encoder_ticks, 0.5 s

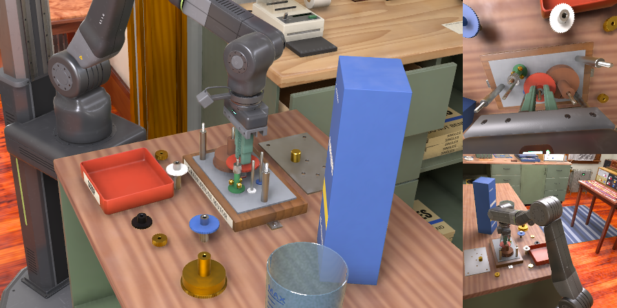R joints -2 38 68 0 74 -61, 621 -44 82, 0 0 -100, -89 45 1, 15. Torso joints 482. Base. Camera 1363 -1047 850, -52 68 -52, 78 63 3
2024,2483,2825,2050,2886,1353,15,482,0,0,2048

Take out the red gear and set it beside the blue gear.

2024,2457,2777,2050,2959,1353,0,482,0,0,2048
